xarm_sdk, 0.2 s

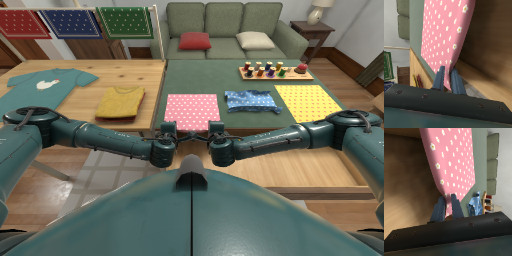R 448 -81 788, 81 0 -58, 58 0 81, 16. L 446 77 789, 82 0 -58, -58 0 -82, 16. Base. Head 0 52. Camera 104 0 1237, 62 0 -79, 0 -100 0
right.set_servo_cartesian([447.9, -81.0, 788.1, 125.4, 0.0, 89.7])
right.set_gripper_position(123)
left.set_servo_cartesian([446.0, 76.7, 788.7, -125.3, 0.1, -90.2])
left.set_gripper_position(126)
base.move(0.0, 0.0, 0.0)
head.move(-0.1, 52.0)

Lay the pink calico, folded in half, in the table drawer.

right.set_servo_cartesian([445.7, -80.9, 787.4, 125.5, 0.0, 89.7])
left.set_servo_cartesian([443.9, 76.7, 789.3, -125.5, 0.0, -90.3])
base.move(0.0, -0.1, 0.0)
